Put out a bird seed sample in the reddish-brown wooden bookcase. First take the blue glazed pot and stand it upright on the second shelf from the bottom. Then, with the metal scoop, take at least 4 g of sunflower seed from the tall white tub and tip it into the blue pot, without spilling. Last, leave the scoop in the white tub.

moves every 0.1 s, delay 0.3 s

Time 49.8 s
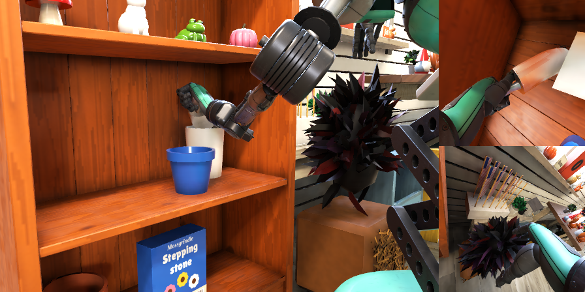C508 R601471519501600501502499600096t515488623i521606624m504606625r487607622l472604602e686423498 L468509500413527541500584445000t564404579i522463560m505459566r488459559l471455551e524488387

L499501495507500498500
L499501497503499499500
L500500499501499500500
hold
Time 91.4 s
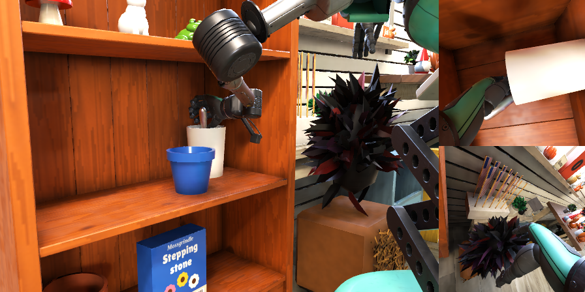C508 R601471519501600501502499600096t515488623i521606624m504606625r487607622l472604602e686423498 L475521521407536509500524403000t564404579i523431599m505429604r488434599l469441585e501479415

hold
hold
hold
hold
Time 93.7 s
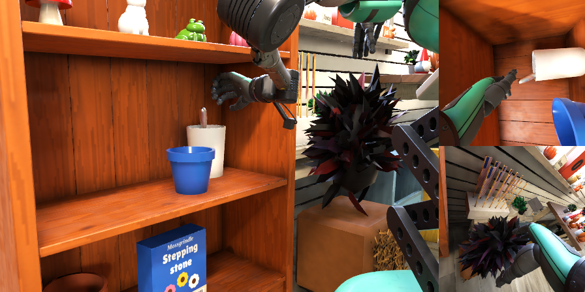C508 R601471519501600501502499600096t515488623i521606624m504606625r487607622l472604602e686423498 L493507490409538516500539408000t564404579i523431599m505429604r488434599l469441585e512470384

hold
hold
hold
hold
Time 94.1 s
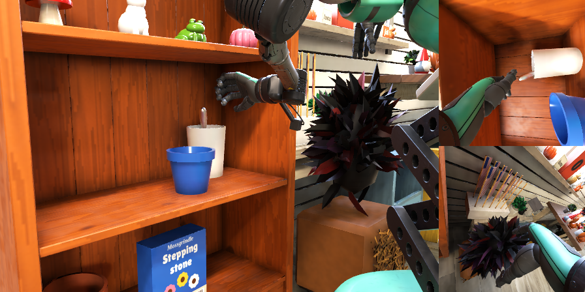C508 R601471519501600501502499600096t515488623i521606624m504606625r487607622l472604602e686423498 L495508487409538515501539408000t564404579i523431599m505429604r488434599l469441585e514467381

hold
hold
hold
hold
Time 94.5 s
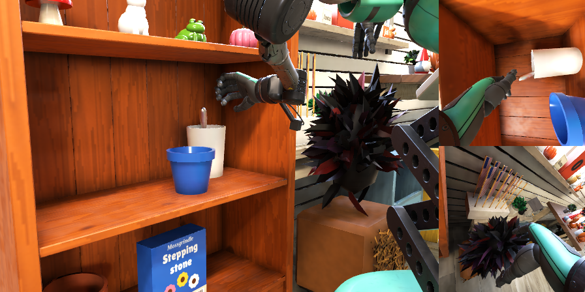C508 R601471519501600501502499600096t515488623i521606624m504606625r487607622l472604602e686423498 L495508487409538515501539408000t564404579i523431599m505429604r488434599l469441585e514468381

hold
hold
hold
hold
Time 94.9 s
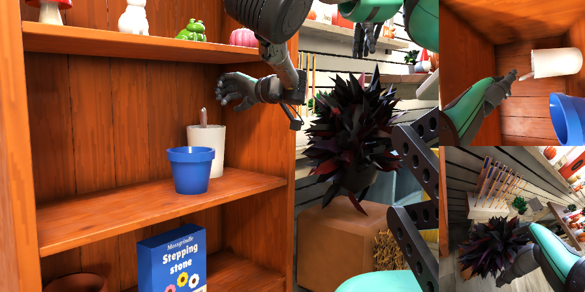C508 R601471519501600501502499600096t515488623i521606624m504606625r487607622l472604602e686423498 L495508487409538515501538408000t564404579i523431599m505429604r488434599l469441585e514468381

hold
hold
hold
hold
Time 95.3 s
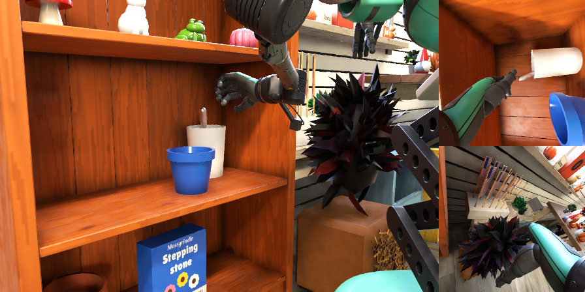C508 R601471519501600501502499600096t515488623i521606624m504606625r487607622l472604602e686423498 L495508487409538515501539408000t564404579i523431599m505429604r488434599l469441585e514468381

done
